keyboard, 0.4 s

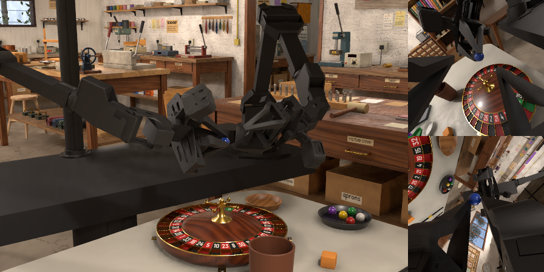R 36 209 904, 79 26 55, -24 -70 67, 16. L 77 209 927, -82 18 -54, -28 69 66, 66. Camera 1198, 0 22 98, 100 0 0

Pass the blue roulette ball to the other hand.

R> a28 f5 w7 k7 e1 j12 x10 L> d59 r12 w34 q1
